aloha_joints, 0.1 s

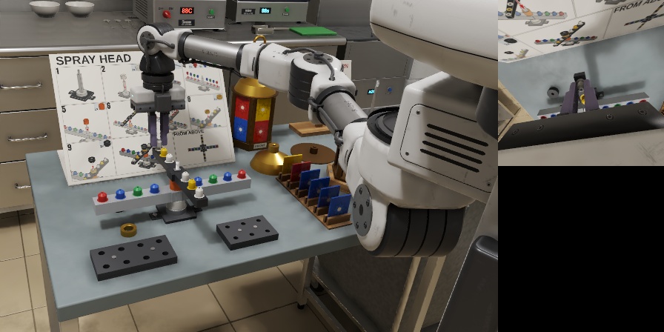R joints 43 97 -94 59 -79 94 38, 862 -136 117, -9 5 -99, -37 -93 -1, 12. Torso joints 634. Base. Camera 76 507 590, 56 -69 -46, -75 -66 9
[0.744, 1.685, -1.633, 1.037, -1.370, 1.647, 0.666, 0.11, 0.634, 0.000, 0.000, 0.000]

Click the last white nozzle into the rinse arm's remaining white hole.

[0.729, 1.672, -1.641, 1.009, -1.369, 1.654, 0.652, 0.00, 0.633, 0.000, 0.000, 0.000]
